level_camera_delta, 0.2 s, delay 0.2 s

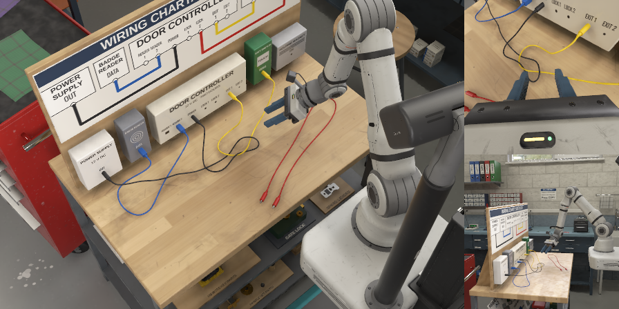R 74 1417 1145, -78 63 -1, 5 8 100, 46. Base. Camera 1517, -2 81 58, 100 3 0

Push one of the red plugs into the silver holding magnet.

R490511428496463499500 B500500500
